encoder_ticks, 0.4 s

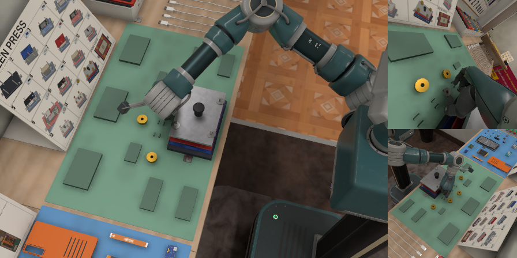R joints 109 20 -120 87 -95 98 -56, 577 -120 23, -14 -6 -99, 41 -91 0, 20, tips 17 23 107, 17 71 107, 6 44 74, -10 40 66, -22 39 59. Torso joints 589. Base. Camera 351 498 1051, 11 -48 -87, -97 -26 2
3292,2272,685,3034,969,3159,1416,20,17,23,107,17,71,107,6,44,74,-10,40,66,-22,39,59,589,0,0,2048

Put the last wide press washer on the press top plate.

3284,2265,666,3033,968,3138,1426,20,16,23,107,17,71,107,6,44,74,-10,40,65,-21,39,59,589,0,0,2048
